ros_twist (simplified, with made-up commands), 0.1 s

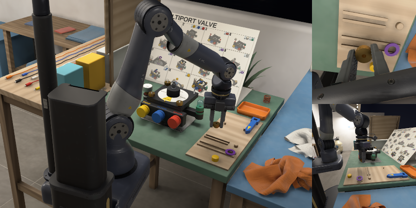R 320 -302 103, -1 0 -100, 24 -97 0, 26. Base. Camera -966 -470 870, 84 27 -48, 32 -95 4

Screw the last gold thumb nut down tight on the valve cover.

twist: {linear: {x: 0.164, y: 0.113, z: 0.068}, angular: {x: -0.07, y: 0.02, z: 1.59}}
gripper: {position: 0.020}
cmd_vel: {linear: {x: 0.000, y: 0.000}, angular: {z: 0.00}}
